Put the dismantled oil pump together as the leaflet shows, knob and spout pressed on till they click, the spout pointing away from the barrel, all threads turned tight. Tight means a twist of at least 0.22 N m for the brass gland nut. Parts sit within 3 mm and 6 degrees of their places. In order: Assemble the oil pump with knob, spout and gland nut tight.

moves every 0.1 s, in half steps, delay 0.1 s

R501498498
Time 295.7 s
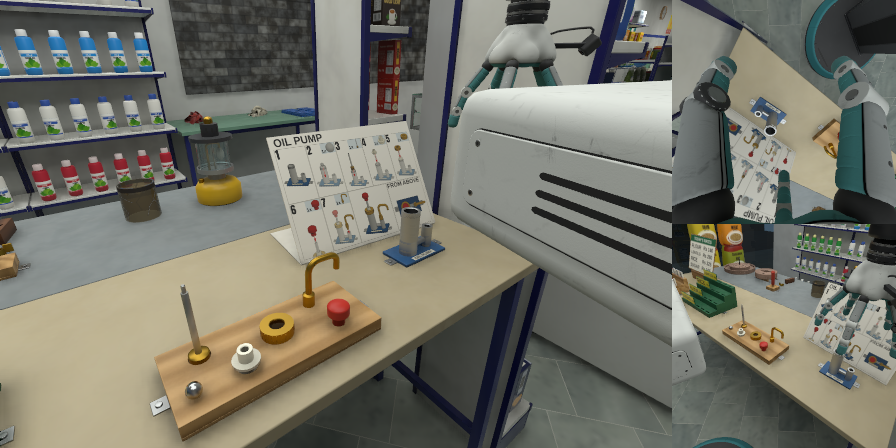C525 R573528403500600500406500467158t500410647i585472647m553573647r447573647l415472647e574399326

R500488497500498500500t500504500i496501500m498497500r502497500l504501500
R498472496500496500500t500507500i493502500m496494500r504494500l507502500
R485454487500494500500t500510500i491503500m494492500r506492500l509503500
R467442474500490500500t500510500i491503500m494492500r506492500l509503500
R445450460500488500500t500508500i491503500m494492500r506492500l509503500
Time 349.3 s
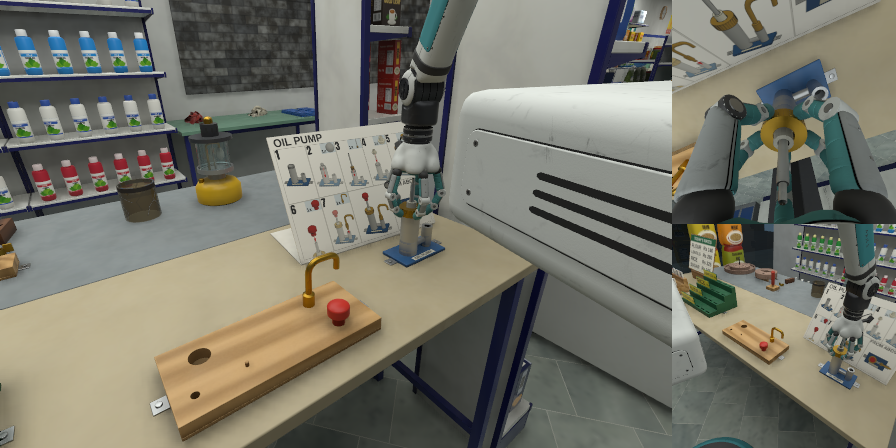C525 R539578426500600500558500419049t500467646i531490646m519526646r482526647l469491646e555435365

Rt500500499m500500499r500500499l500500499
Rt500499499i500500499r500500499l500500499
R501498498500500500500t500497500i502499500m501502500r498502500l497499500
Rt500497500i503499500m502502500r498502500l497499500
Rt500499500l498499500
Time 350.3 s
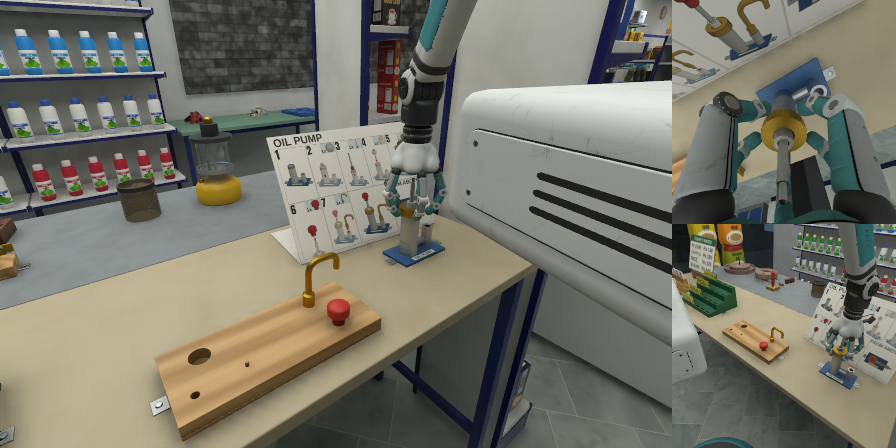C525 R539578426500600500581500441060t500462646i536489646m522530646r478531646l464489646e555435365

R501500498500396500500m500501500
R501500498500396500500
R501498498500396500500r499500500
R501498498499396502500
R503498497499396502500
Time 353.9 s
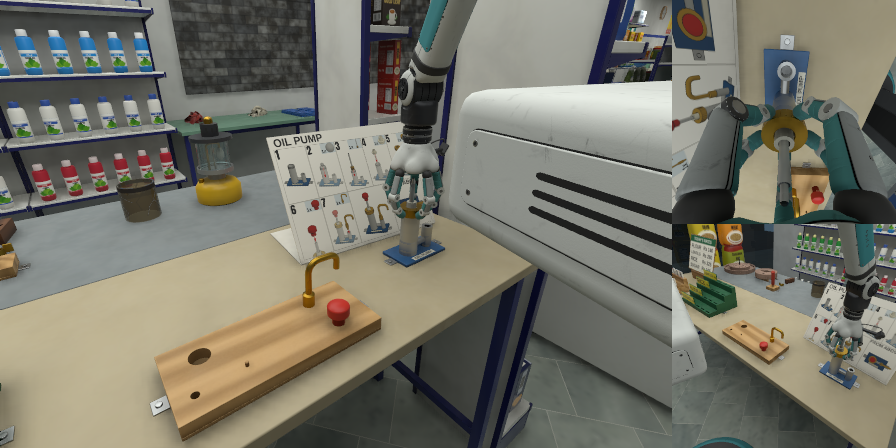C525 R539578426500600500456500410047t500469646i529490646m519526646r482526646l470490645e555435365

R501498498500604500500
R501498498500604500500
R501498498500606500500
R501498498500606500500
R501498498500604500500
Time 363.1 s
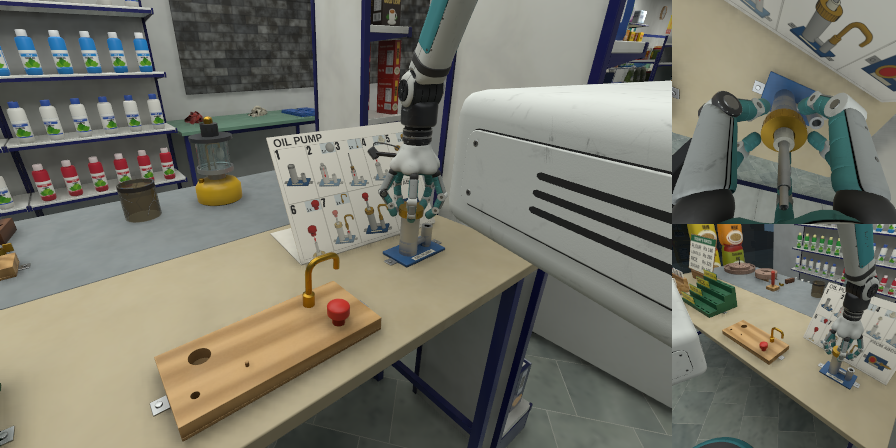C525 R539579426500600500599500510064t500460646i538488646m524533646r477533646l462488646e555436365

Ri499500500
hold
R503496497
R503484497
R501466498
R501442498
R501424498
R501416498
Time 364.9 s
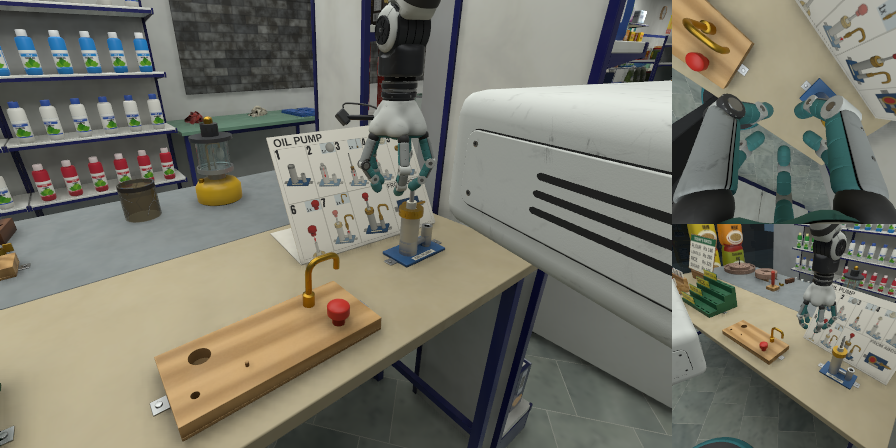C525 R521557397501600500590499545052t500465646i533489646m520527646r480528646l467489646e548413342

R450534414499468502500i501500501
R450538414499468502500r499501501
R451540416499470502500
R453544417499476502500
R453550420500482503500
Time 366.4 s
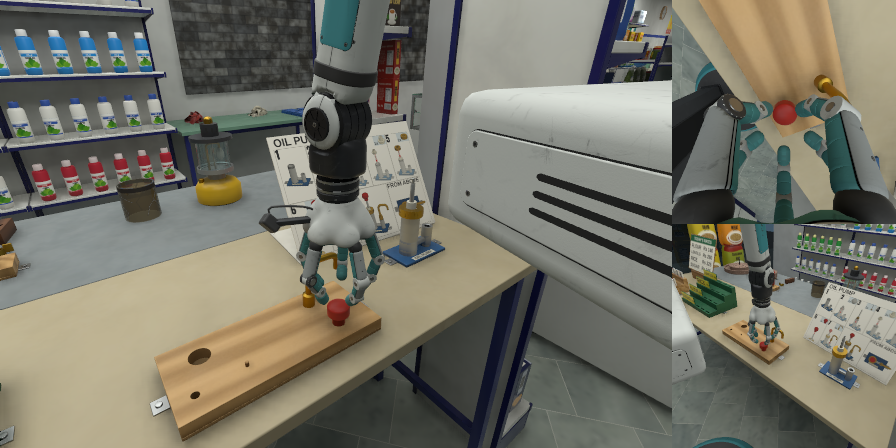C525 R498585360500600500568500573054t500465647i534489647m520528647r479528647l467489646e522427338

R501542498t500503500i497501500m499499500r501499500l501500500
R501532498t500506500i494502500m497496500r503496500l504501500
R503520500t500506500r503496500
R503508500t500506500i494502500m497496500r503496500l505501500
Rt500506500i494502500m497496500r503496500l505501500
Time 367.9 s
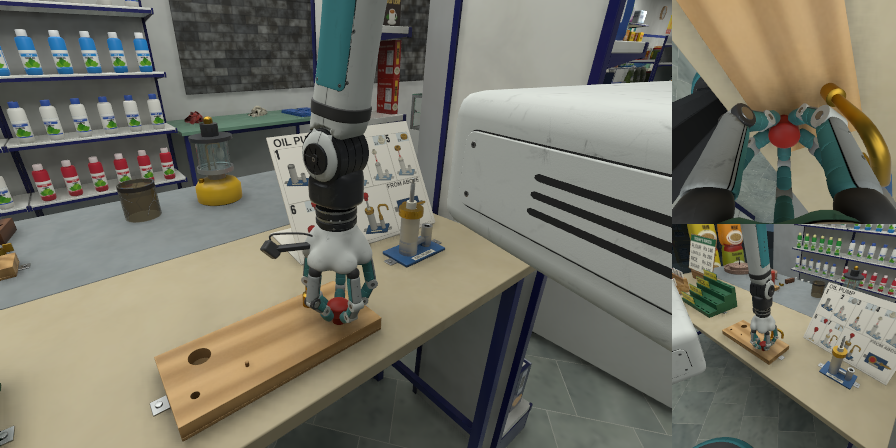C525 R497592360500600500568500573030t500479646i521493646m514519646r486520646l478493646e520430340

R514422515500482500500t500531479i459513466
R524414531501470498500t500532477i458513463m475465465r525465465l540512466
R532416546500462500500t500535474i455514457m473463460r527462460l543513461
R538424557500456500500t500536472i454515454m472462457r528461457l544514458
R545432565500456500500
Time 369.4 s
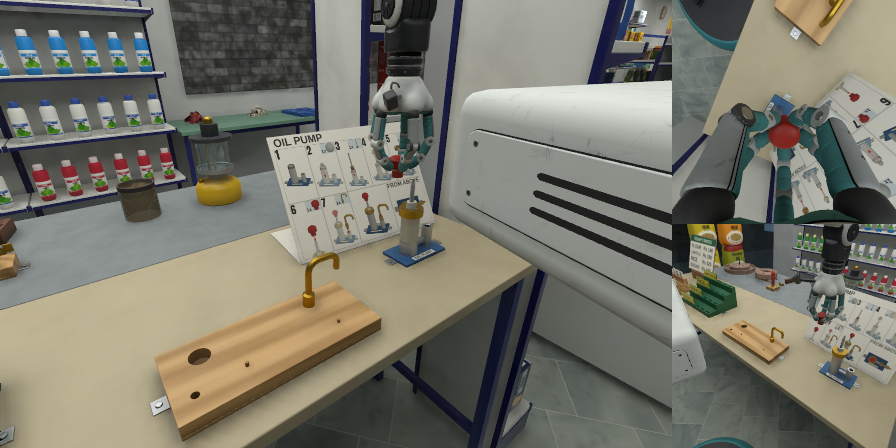C525 R529544411499600499466500594030t500479646i520494646m513519646r485520646l478493645e556411343

R546488569
R537500555
R524512534
R512518513
R506512502
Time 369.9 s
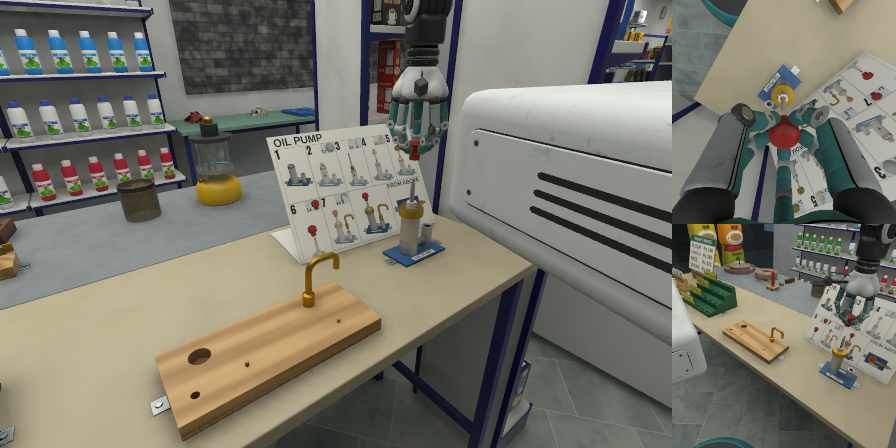C525 R539544426500600499459500591030t500479646i520494646m513519646r485520646l478493645e559416350

hold
hold
hold
R501510498
R500524497
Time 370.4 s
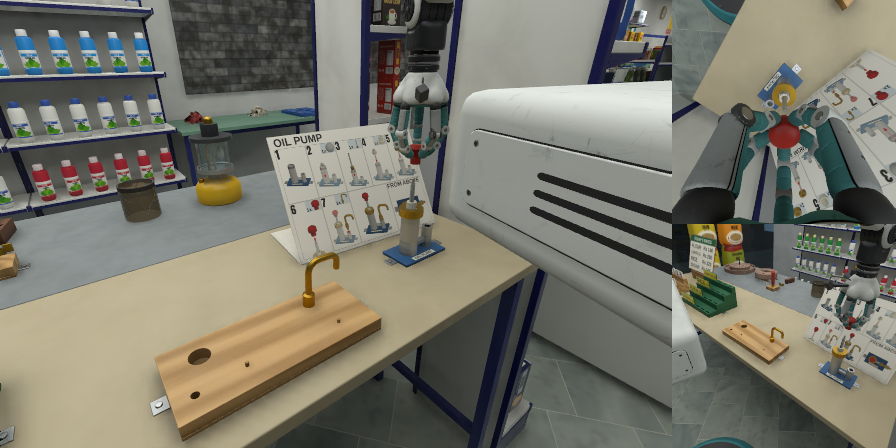C525 R539546426500600500459500591030t500479646i520494646m513519646r485520646l478493645e559417351

R500530497500498503500
R501528498
R503522497
R501514498
R503512497
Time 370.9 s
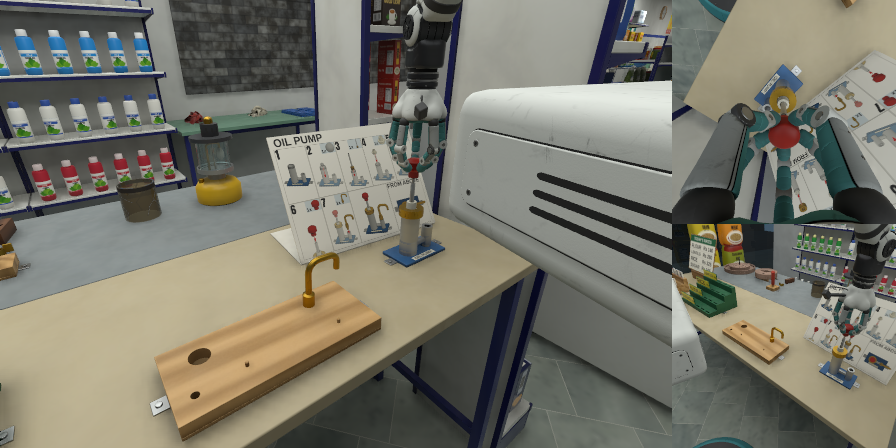C525 R539553426499600500459500591030t500479646i520494646m513519646r485520646l478493645e558420354

R501510498
hold
hold
Rt500535473m473461457r529461457
hold
hold
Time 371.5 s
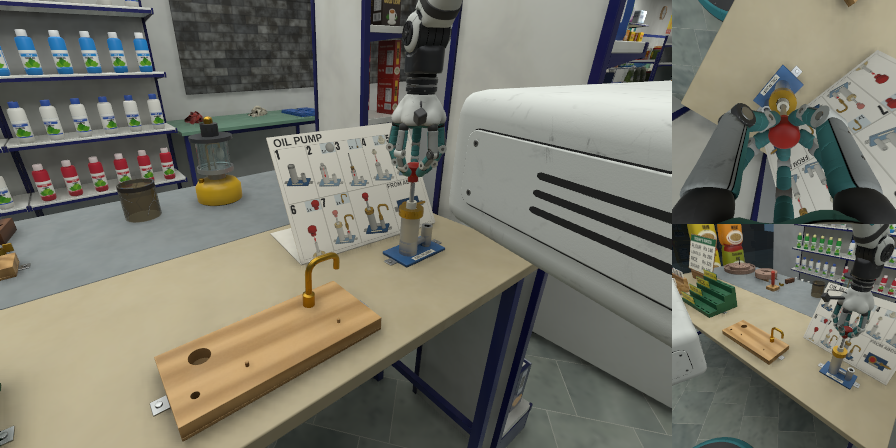C525 R539555426499600500459500591030t500479646i521494646m514519646r486520646l478493645e558421355

R504504498
R504512498
R501514498
R501516498
R503520497
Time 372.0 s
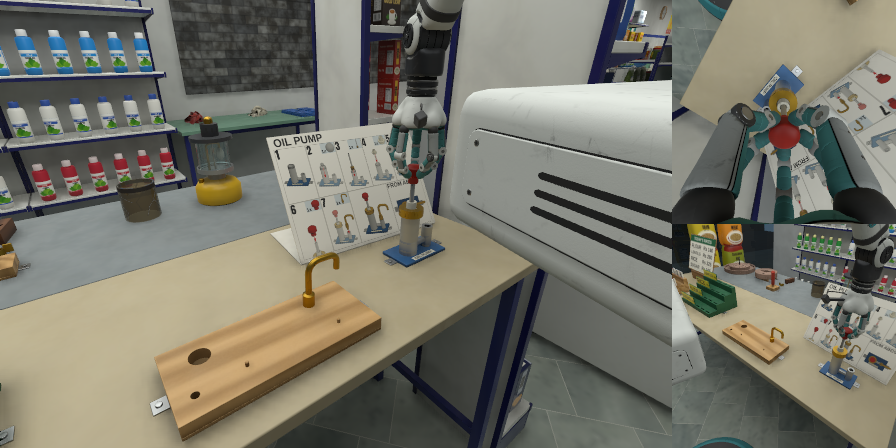C525 R539556426499600500459499591030t500479646i521494646m514519646r486520646l478493645e558422356

R503524497t500536472m472462458
R501526498
hold
R501518498
R501508498
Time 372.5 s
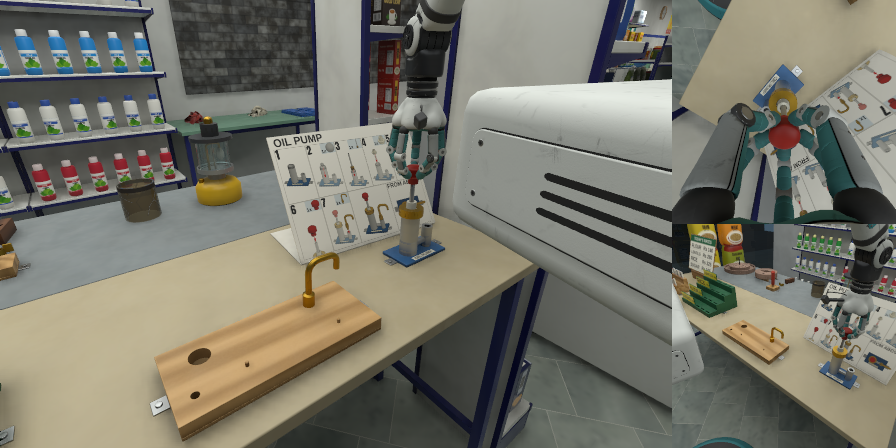C525 R539556426499600500459499591030t500479645i521494646m514519645r486520646l478493645e558422356

R501502498
R501498498
hold
hold
Rt500520488i472509482m483477483r517476483l526508483
Rt500499500i499500500m500499500r500499500l501500500
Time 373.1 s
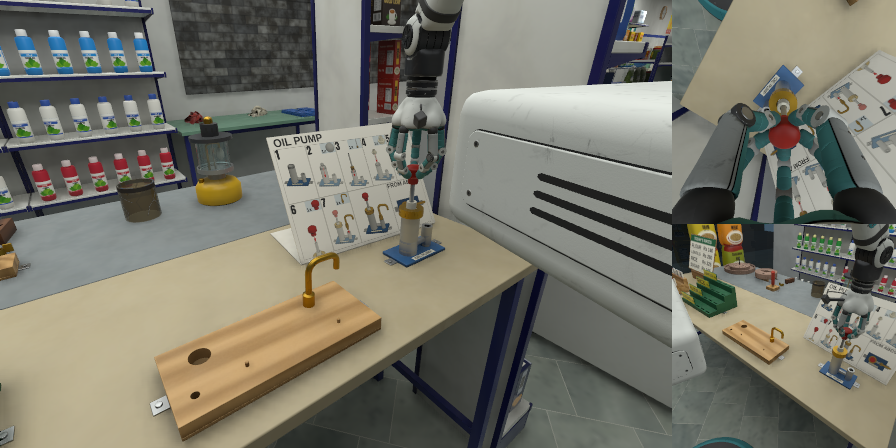C525 R539556426499600500459500591030t500479646i521494646m514520646r485520646l478493645e558422355

R501498498i500500501m500500501r500500501l500500501
Ri500500499m500500499r500501500l500501500
R503500497t500501499i500500499m500500499l501501499
Rt500500499m500500499r500500499l500500499
Rt500496499i504499499m502503499r498503499l496499499
Rt500490500i510497499m505507500r495507499l491497500
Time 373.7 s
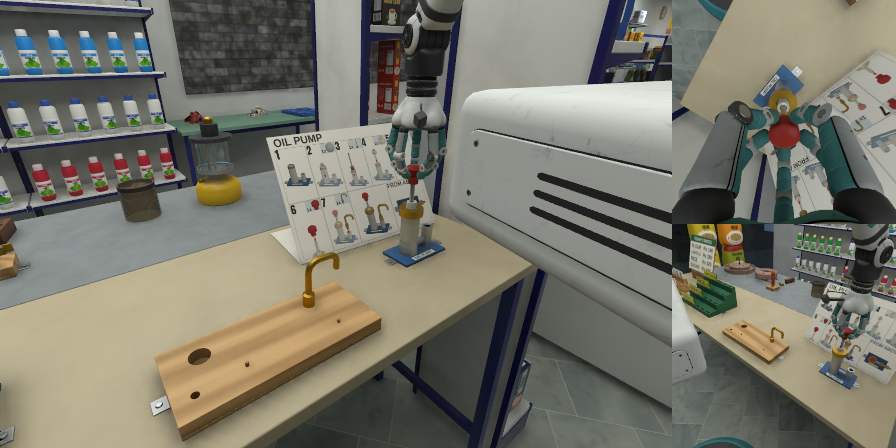C525 R539556426499600500459500591037t500475646i524493646m516522646r484522646l475492646e558422355

Rt500490501i510496500m506507501r495507500l490497501
Rt500494501i506497501m503504501r497504501l494498501
Rr500500501l499500501
Rl501500500
hold
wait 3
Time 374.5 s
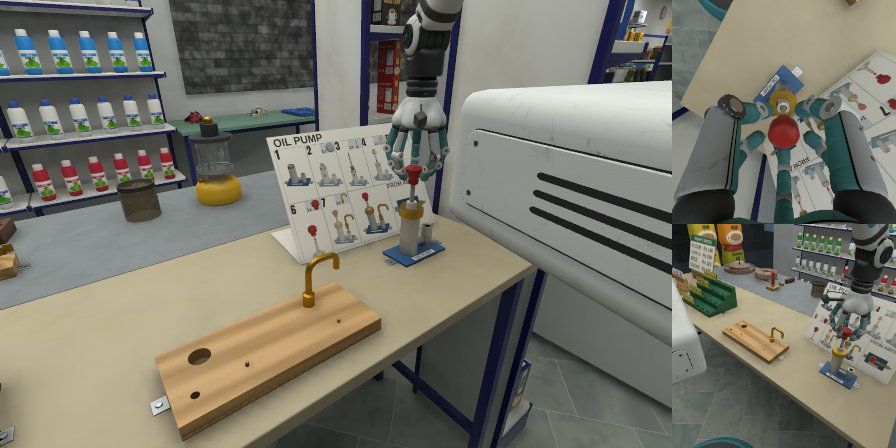C525 R539556426499600500459500591052t500466646i533489647m520528647r480527647l468489646e558422355

R501488498
R501474498
R500460497499496502500
R498448493499486504500
R486452480496474507500t500503500i496502500m498497500r502497500l503501500
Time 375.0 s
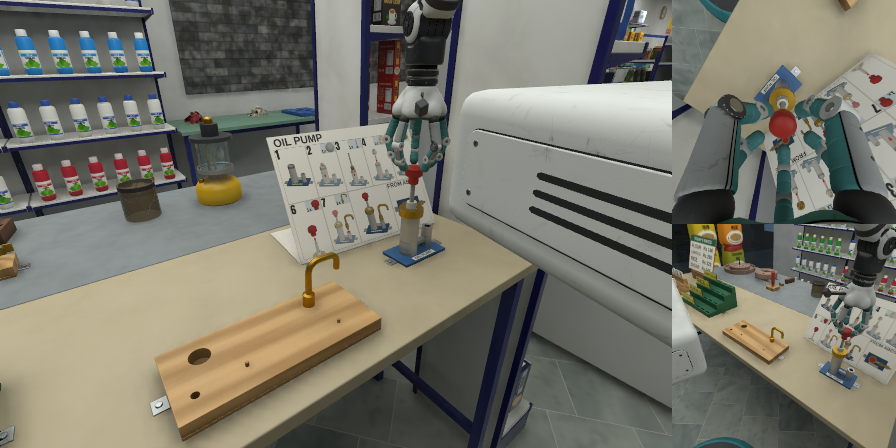C525 R538548425497600499454499589052t500466646i533489647m520528647r480527647l468489646e559417352

R467468461494460510500t500505500i495502500m497496500r503496500l504502500
R449492446494452513500t500502500i498501500m499498500r501499500l502501500
R437510435495450515500t500509497i486504495m492489495r508489495l513504495
R434522430497452516500t500501500i499500500m499499500r501499500l501500500
R435530431497452519500t500504499i493502498m496495498r504495498l505502498
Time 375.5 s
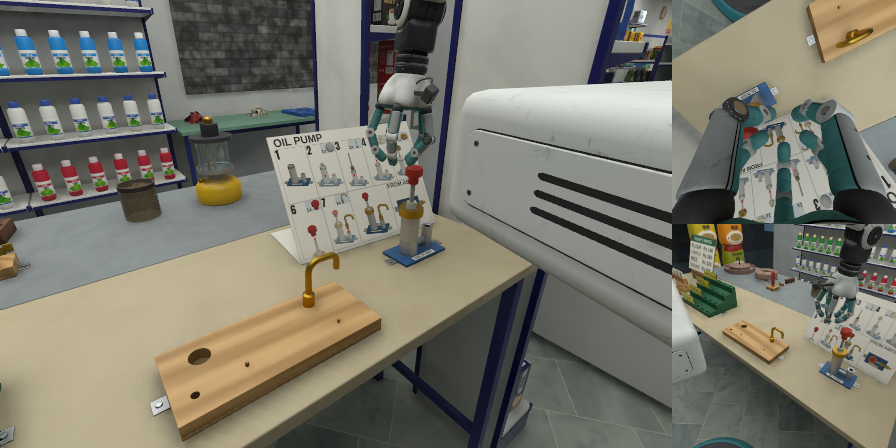C525 R523547410488599492422495562034t500474645i523492645m515520644r486520645l476492644e555414346

R438534431499450520500t500497502i505499502m503503502r497504502l496499502
R438536434500452518500t500498501
R438536434501452520500
R438538434502452523500
R440538432501458520500
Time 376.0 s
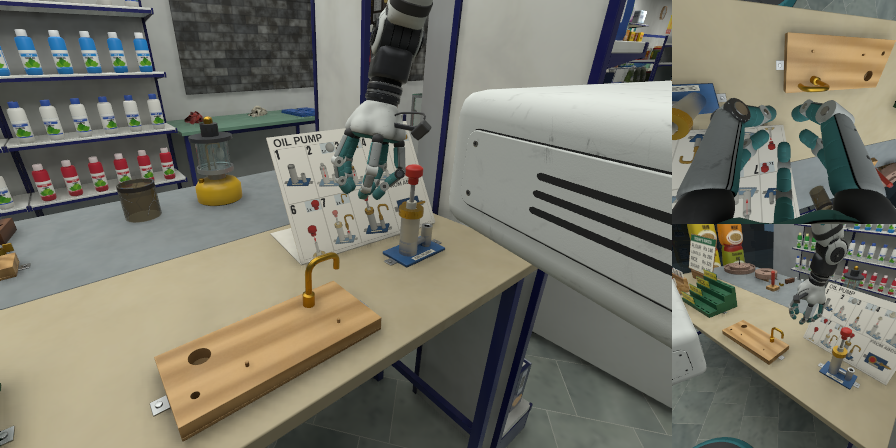C525 R505557392476596483404479520041t500471647i527491647m517523646r483523647l473491646e548416346

R441540434503470515500
R445536442502482510500
R454534450
R466526463
R480520475
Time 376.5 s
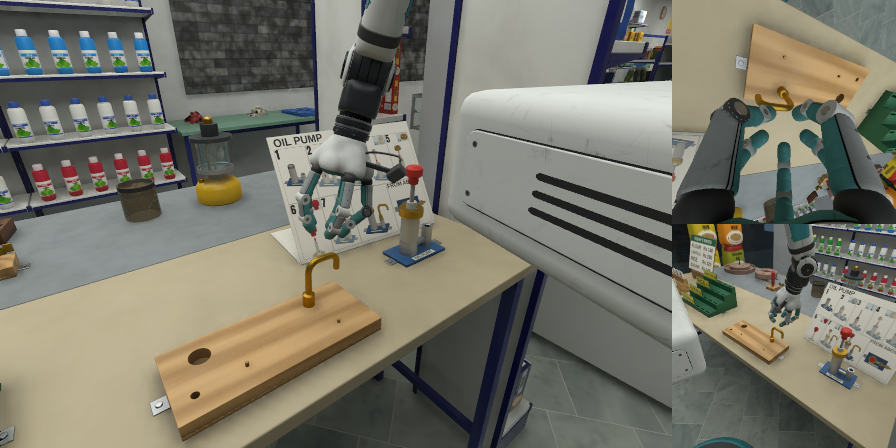C525 R491567377472594480404473505041t500471647i527491647m517523646r483523647l473491646e538421346

R490510487
hold
hold
hold
R500510497500498500500
R495522493500496500500
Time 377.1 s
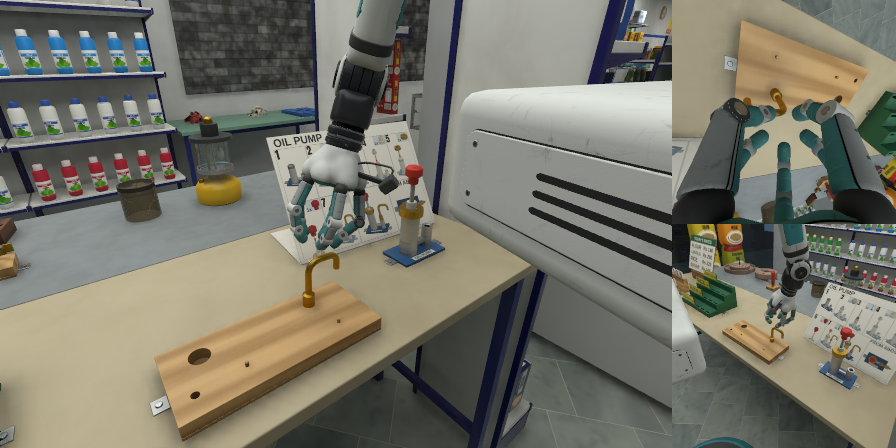C525 R489569375472594480404472505041t500471647i527491647m517523646r483523647l473491646e536423346

R491536492
R489542491502498501500
R491540489
R492534491t500502500i498500500m499499500r501499500l501500500
R495522493500500500500t500505500i495501500m497497500r503496500l504501500
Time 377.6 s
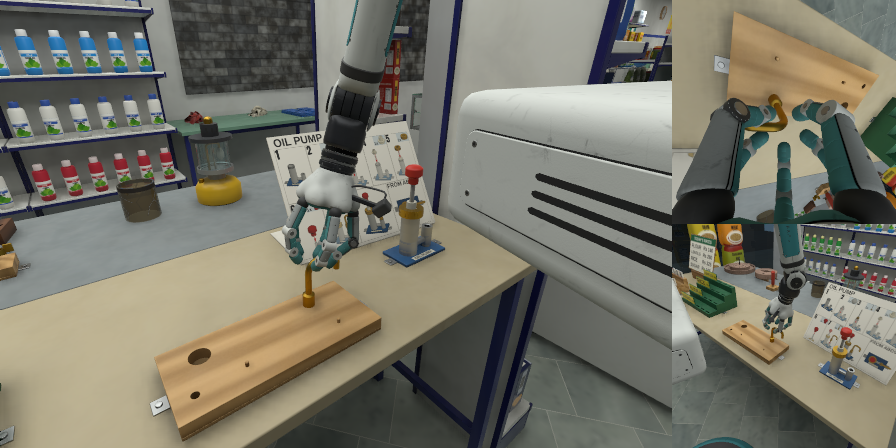C525 R486580373472594480404472503041t500471647i527491647m517523646r483523647l473491646e531430350

R498512496t500505500
Rt500505500i495502500m497496500r503496500l504501500
R501500498t500505500i495502500m497496500r503496500l504501500
Rt500505500i495502500m497496500r503496500l504501500
R503500497t500505500i494502500m497496500r503496500l504501500
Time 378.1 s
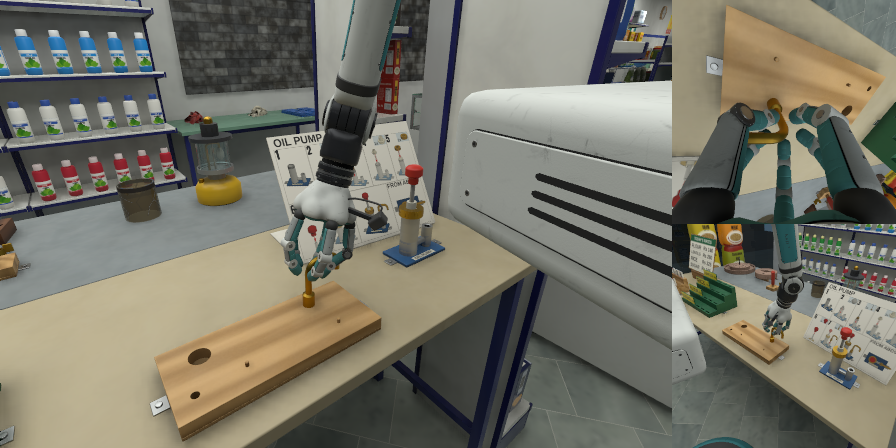C525 R485583373472594480404472503028t500479647i521493647m513518647r487518647l478493646e530432350

Rt500505500i494502500m497496500r503495500l504501500
Rt500505500i494502500m497496500r503495500l504501500
R503498500t500505500i494502499m497496500r503495500l504502500
Rt500505500i494502499m497496500r504495499l504502500
Rt500505500i494502500m497496500r504495500l505502500
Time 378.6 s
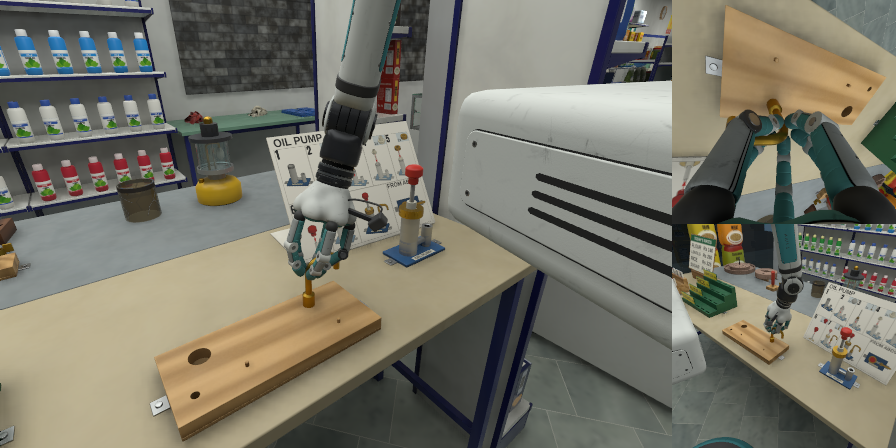C525 R485583373472594480404472503013t500487647i512496647m509513647r491512647l484495647e530432350

Rt500501500i499500500m497495500r501499500l505501500
Rm498497499r501499499l505501500
Rm499499499
R501496498t500508496i489504494m494492494r507490494l508503495
R501484498t500514493i481506489m489486490r511484490l515505490
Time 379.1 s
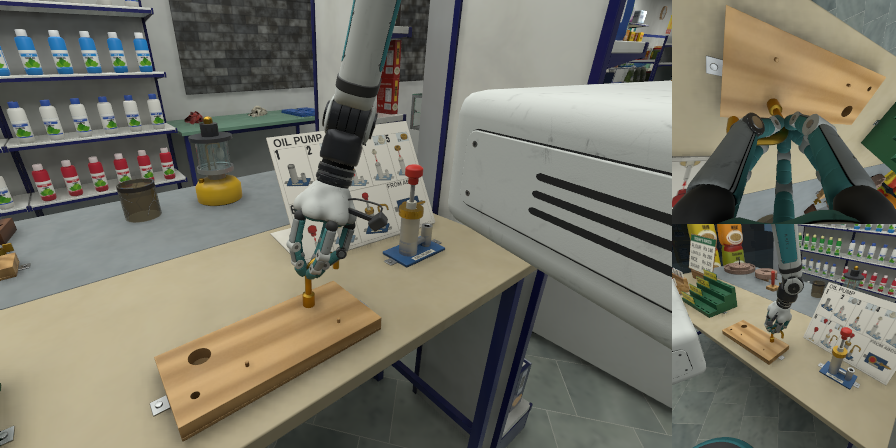C525 R485583373472594480404472503010t500487647i512496648m508510648r492511648l488496648e530432350

R504468498t500516491i479507487m488483487r513483487l517506487
R510456498t500512493i483505490m490487490r511486489l514505490
R520448499t500512493m490486490r512485489l515505490
R548450499t500514491i481506487m489485488r513483487l517506488
R577456500t500515491i479507486m488483487r514482486l519506487
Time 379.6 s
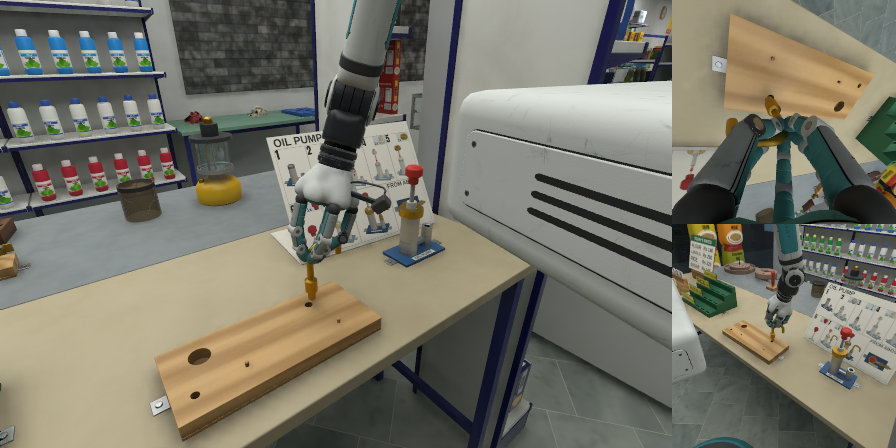C525 R488573372472594480404472503007t500489647i510497647m507509647r493510647l488496646e536423346

R594462501501498498500t500516490i478507485m487482486r515481485l520507486
R600468504
R599470514
R598470527
R592470540
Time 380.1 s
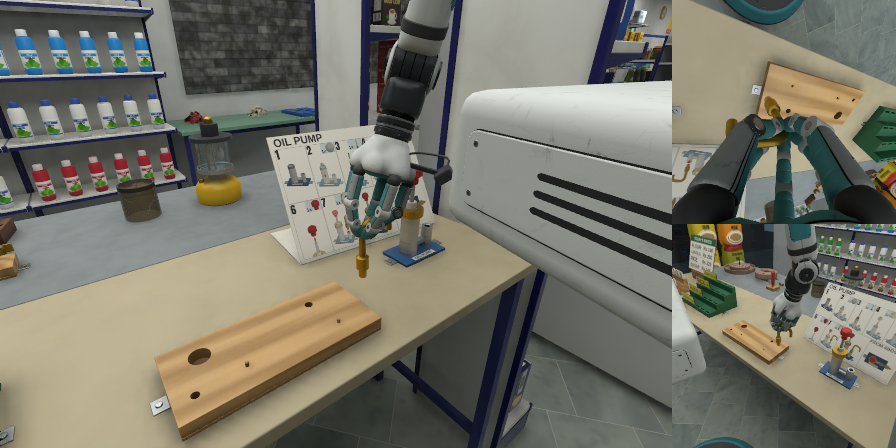C525 R514563375472594481404472502006t500490647i509497647m507509647r493510647l489496646e552413345

R587470549
R584470559
R579472565500500497500
R573472571
R568472574501498498500
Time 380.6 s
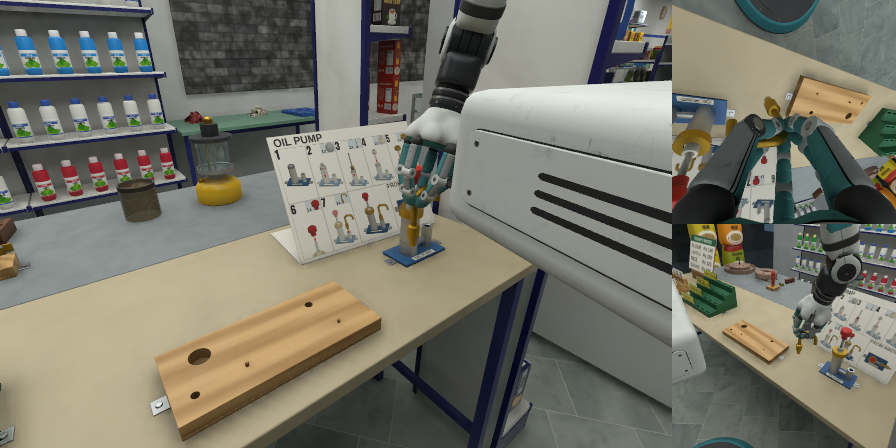C525 R536556391473594480404473502006t500490647i509497647m507509647r493510647l489496646e565412347

R561472579501498498500
R555474584
R548476589501500498500
R540478592
R530484594501500498500
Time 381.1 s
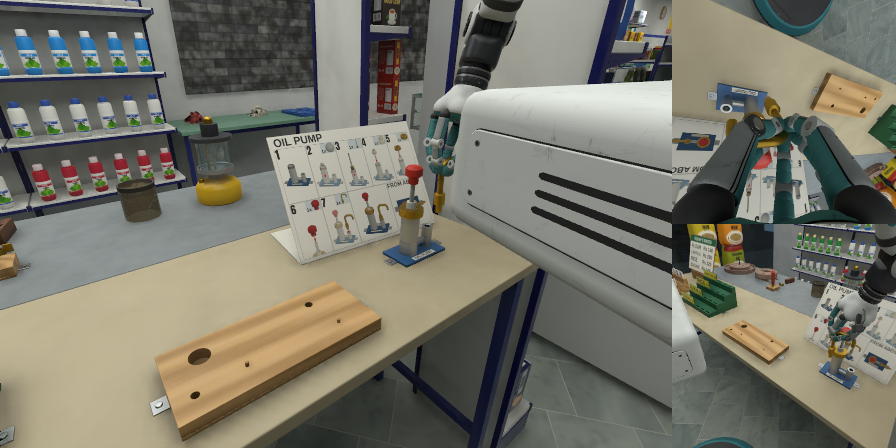C525 R551549414474595481404473501006t500490647i509497647m507509647r493510647l489496646e572419355

R520494594
R510516577501500498500
R501538557
R492554530
R488560511
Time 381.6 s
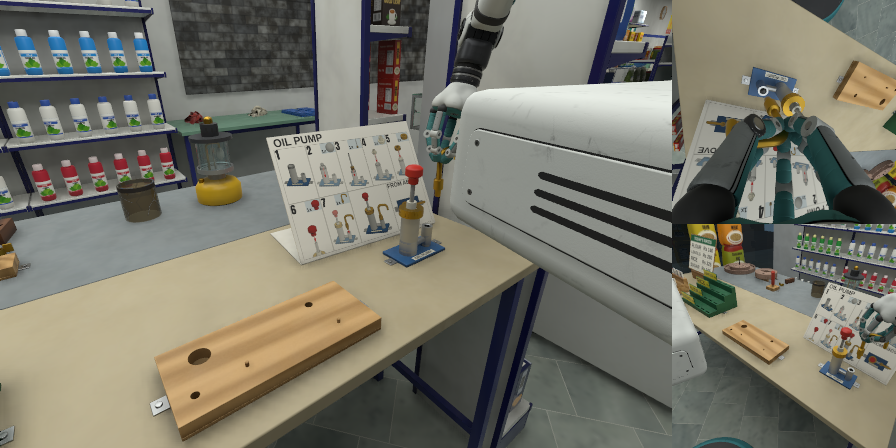C525 R554554435475595480403474501006t500490647i509497647m507509647r493510647l489496646e572434366

R489548498
R494528495
R497512495
hold
Ri479508485m487483486r515481484
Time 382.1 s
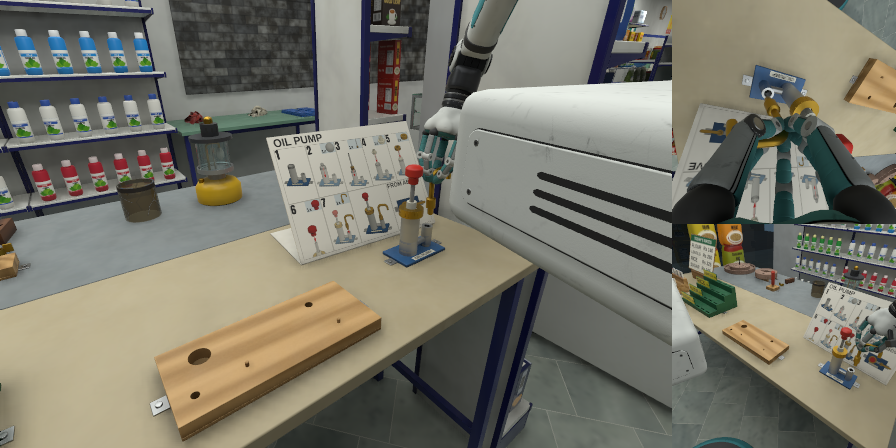C525 R552563435475595481403474501006t500490647i509497647m507509647r493510647l489496646e571438369

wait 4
R500498497
hold
hold
hold
R501508498499498502500
R503518500498496506500
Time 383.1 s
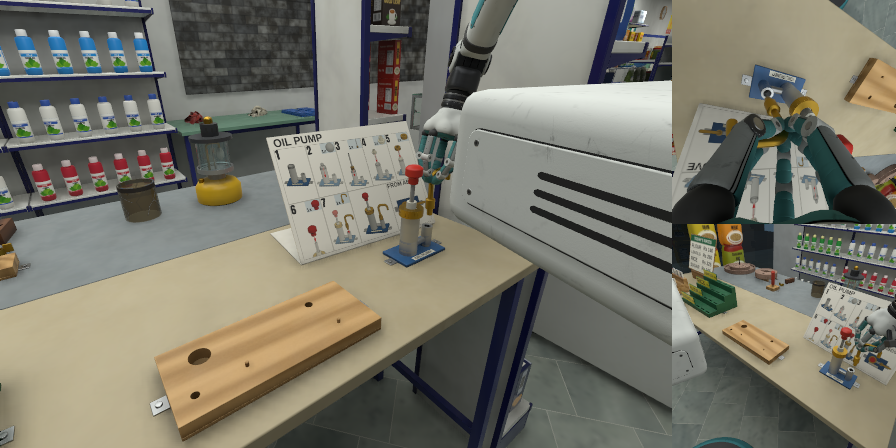C525 R552564435474595481403474501006t500490647i509497647m506509647r493510647l489496646e571439369

R503520500496496507500
R503516500495496506500
R501514498
R500514497
R501512498
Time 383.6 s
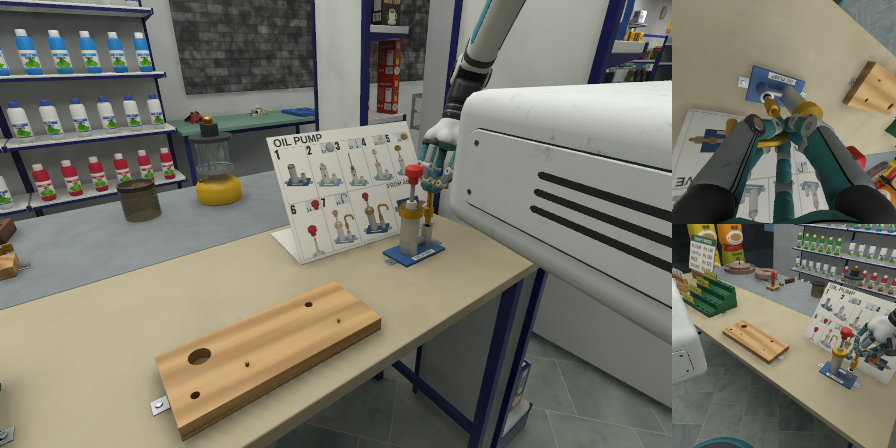C525 R552569436471593477405470499006t500490647i509497647m506509647r493510647l489496646e572444372

R501514498
R501516498
R500514497
R500508497
hold
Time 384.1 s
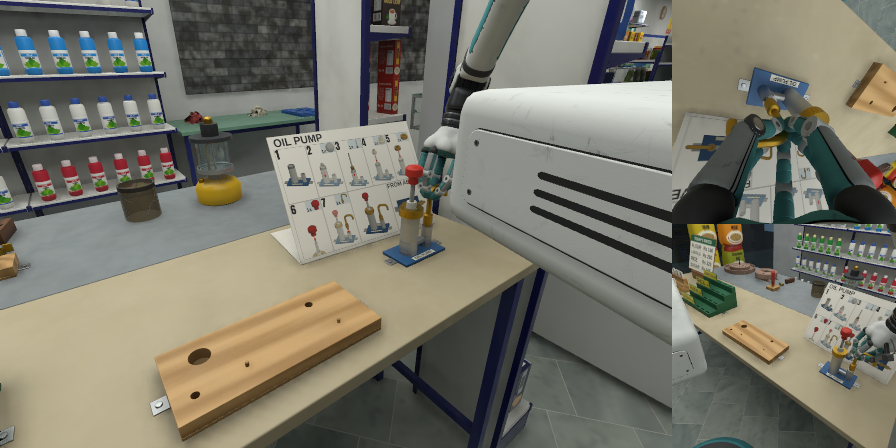C525 R552573435471593477405470499006t500490647i509497647m506509647r493510647l489496646e572447373

R501498498
hold
R501498498t500519487i474509481m485478481r518477479l525508481
R501504498t500530476i462513463m477468464r526466461l537512464
R501512498t500536468i455515449m473463450r529461447l543514450
R501514498m473463450r529461446
R501516498
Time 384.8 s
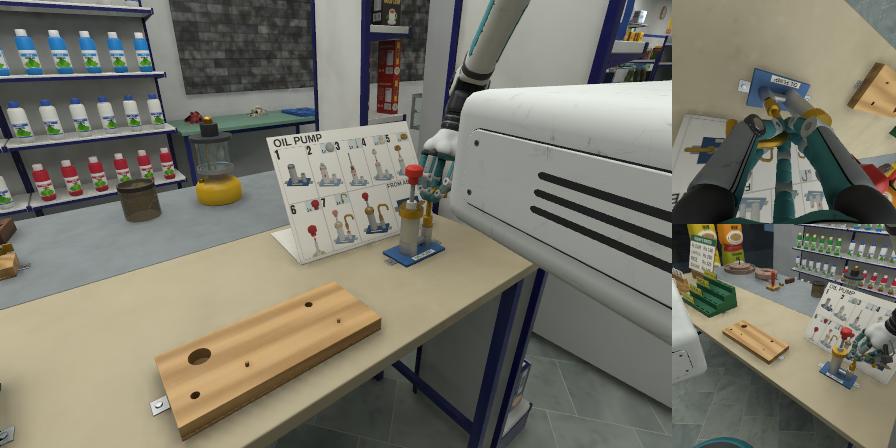C525 R552574435471593477405470499005t500491646i509498646m507509646r493509647l490497645e573448374

R501520498r529461447l542514451
R500524497i455514447m472462449l542513452
R498524499
hold
R498518499
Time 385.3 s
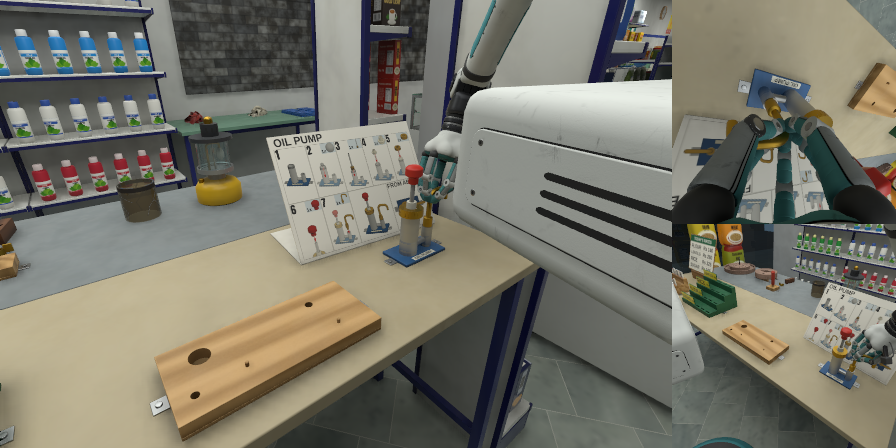C525 R552575435470593477405469499005t500491645i509498646m507509646r493510647l490497645e573449374

R498508499
R498500499
R500494500
R500492500
R500490500
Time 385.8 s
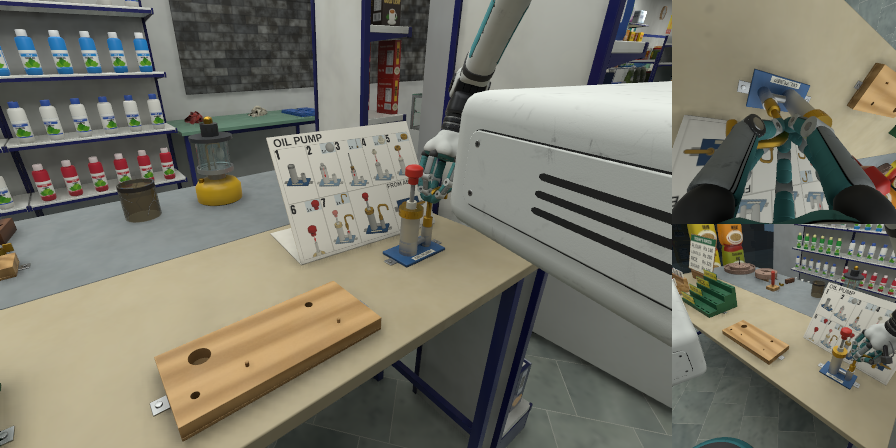C525 R552575435471593476405470499005t500491646i509497646m507508646r493509647l490496645e573449374

hold
hold
R500494500t500520486i472509478m483477479r518476478l526509480
R500496500t500501500i499500500m500499500r500499500l501500500
R500498500t500499500i501500500m500501500r500501500l500500499
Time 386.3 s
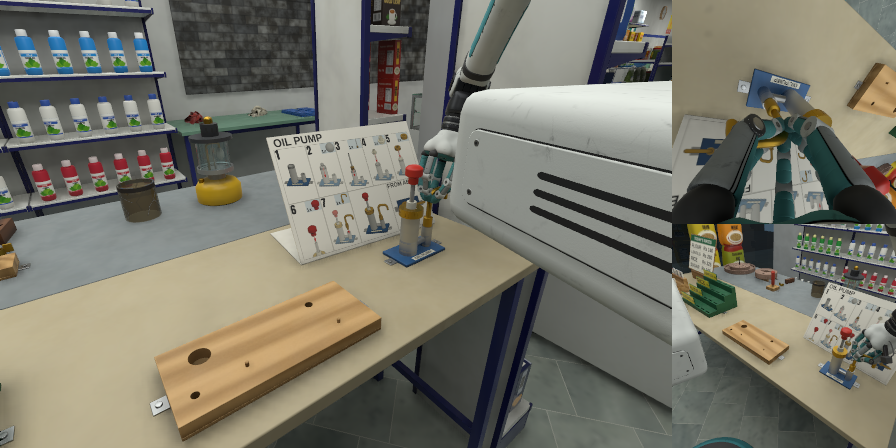C525 R552574435471593477405470499007t500489647i510497647m507509647r493510647l489496646e573448374

R502500501l500500499
R504500501t500500499m500500499r500500499l500500499
R506500502t500500499i499500499r500500499
R509500505t500496499i503499499m501502499r497503499l496499500
R513496506t500492500i508496498m503506498r495507499l492498500
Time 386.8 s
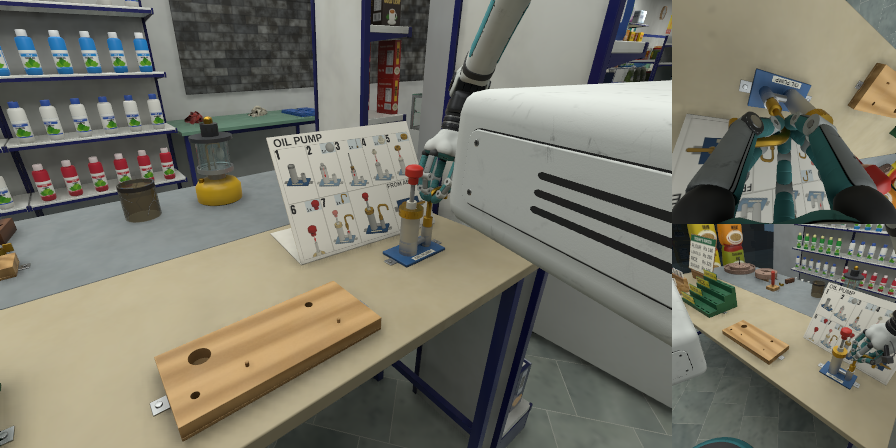C525 R553575436471593477405470499013t500487646i513496648m511513648r492512647l487495646e573449374

R513484506t500489500i513495497m505509497r493509499l489497500
R515468507t500489500i513495499m506511497r493509500l488496501
R519444511t500491500i509497501m506509499l490497501
R524424512m503504502r497504501l495498501
R528412501m500500502
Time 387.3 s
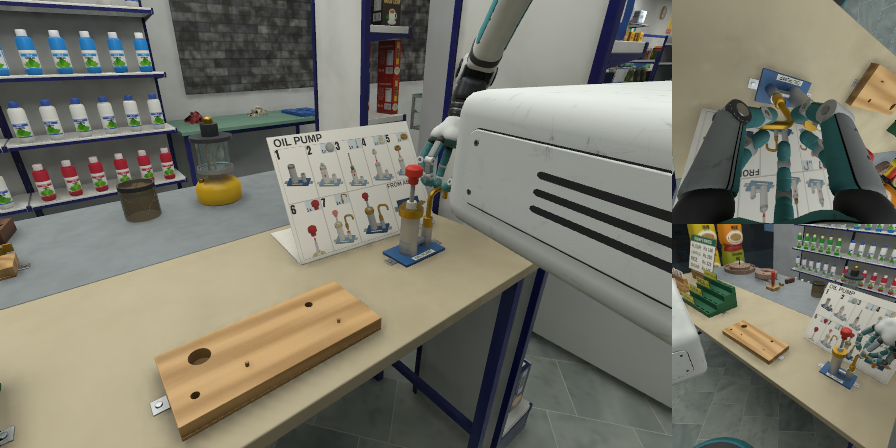C525 R558563440471593477405470499042t500472646i527491646m518525645r483522646l473491646e575444372

R531410482
R531418458
R529430438t500498500i502500500m501501500r499502500l498500500
R522446435t500494500i506498500m503504500r497505500l495499500
R517462441t500491500i508497500m505507500r495507500l492498500
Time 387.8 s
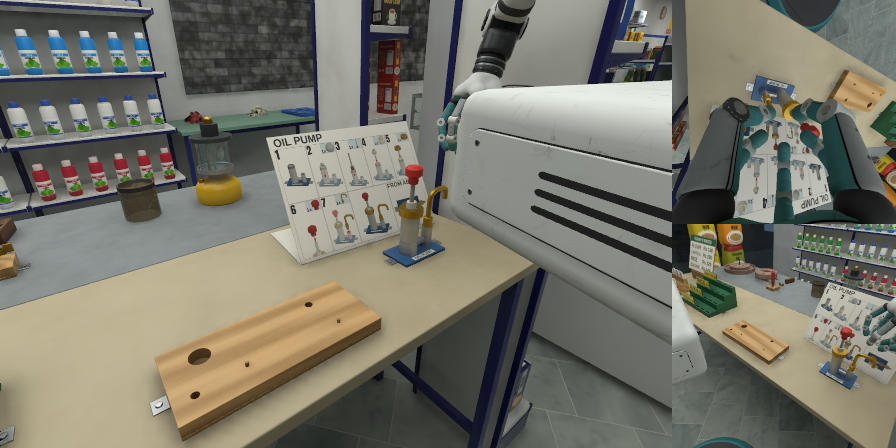C525 R565543428471593478405470499046t500469646i529490646m518525647r482525647l471491647e579424360

R511476457l493498500
R506486471
R502492486l498499500
Ri501500500
R501498498
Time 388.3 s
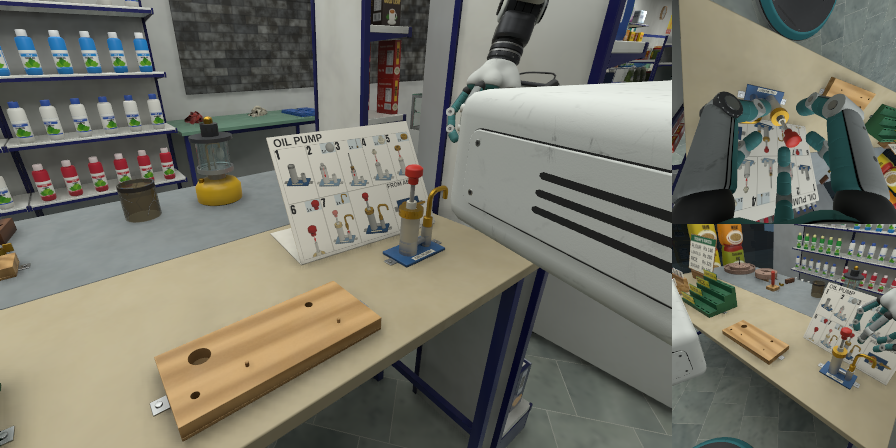C525 R567539422471593477405470499060t500462646i536488646m522531647r478531647l464488647e579419355

hold
hold
hold
hold
hold
